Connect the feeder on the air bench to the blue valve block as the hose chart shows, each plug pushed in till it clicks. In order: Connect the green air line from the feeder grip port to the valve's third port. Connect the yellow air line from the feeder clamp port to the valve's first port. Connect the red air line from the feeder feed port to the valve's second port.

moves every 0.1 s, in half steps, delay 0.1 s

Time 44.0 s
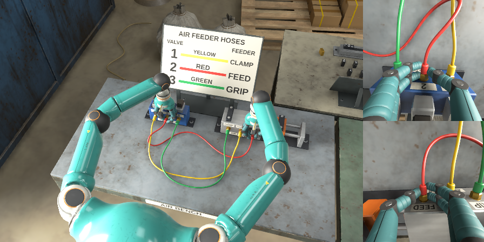C549 R571797479501600503403500525008t500487644i512512646m488513646e575749403 L476796504501600502403500526008t500514644i512490646m488488645e415747461

hold
hold
hold
L497498490
hold
hold
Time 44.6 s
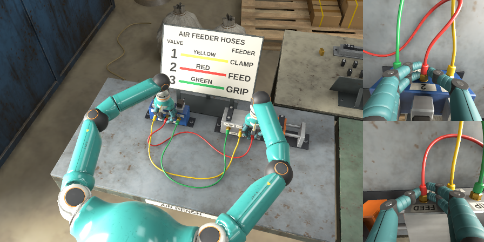C549 R571797478501600504403500525008t500487644i512512646m488513646e576749402 L476796504501600502403500526008t500514644i512490646m488488646e414746461

R498500497t500516492i500487494m500487494 L500498496t500484493i500512495m500513495
R500500500t500501500i500499500m500499500 L500498500t500501500i500501500m500501500
Rt500499500i500501500m500501500 Lt500501500i500499500m500499500
Rt500498500i500503500m500503500 Lt500502500i500497500m500497500
Rt500497500i500503500m500503500 Lt500503500i500496500m500497500
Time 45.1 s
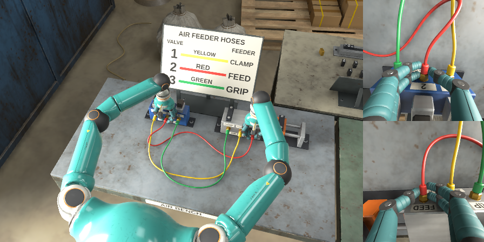C549 R571797478501600503403500525012t500485645i512514647m488515647e575749402 L476795504501600502403500526013t500517644i512488646m488486646e415746461

Rt500492500i500509500m500508500 Lt500508500i500489500m500491500
R499496498t500482500i500516500m500515500 L499494498t500518500i500481500m500483500
R500486496i500516500m500515500 L499486498t500514500m500484500
R498470492 L498472492t500509500i500489500
R497456486t500496500 L497458486t500503501
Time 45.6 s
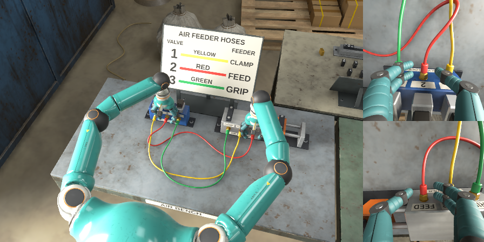C549 R571796478501600503403500525045t500468645i512530647m488530647e576749402 L476793504501600502403500526045t500533645i512470646m488470646e414746461

R492436477 L493436476t500501501
R490424466498500501500e512458480 L493422467
R489422456 L489422456498500501500
R487430448496500500500 L486432446
R484456443 L485454444e467472494
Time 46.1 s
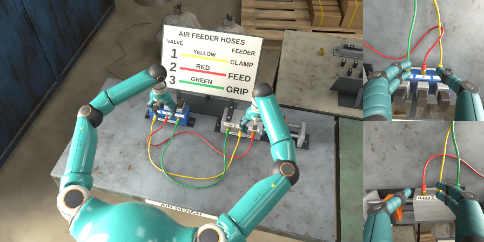C549 R569777469501600503403500525050t500466645i512533647m488533647e579740397 L473775495501600501403500526050t500534646i512467646m488467646e411738460

R485482444497502502500 L486482446
R490502458497502502500e521488468 L490502458496500500500
R493514476e512490480 L494514473
R497510490 L496510489
hold
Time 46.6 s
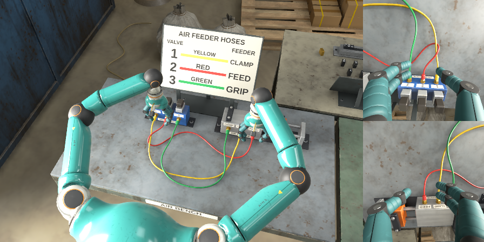C549 R566775458500600500403500526050t500466645i512533647m488533647e584737388 L470773484500600500403500526050t500534646i512467646m488467646e403735459

R500500500
hold
hold
hold
hold
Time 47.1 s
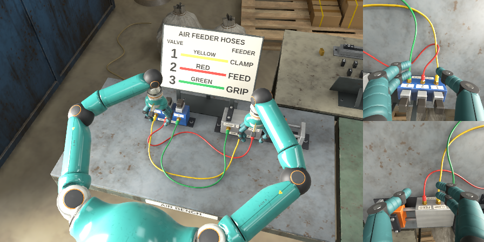C549 R566775458500600500403500526050t500466645i512533647m488533647e585737388 L470773484500600500403500526050t500534646i512467646m488467646e403736459

hold
hold
hold
hold
hold
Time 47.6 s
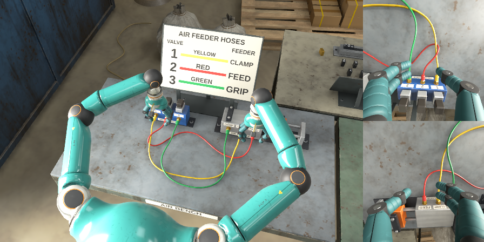C549 R566775458500600500403500526050t500466645i512533647m488533647e585737388 L470773484500600500403500526050t500534646i512467646m488467646e403736459

done
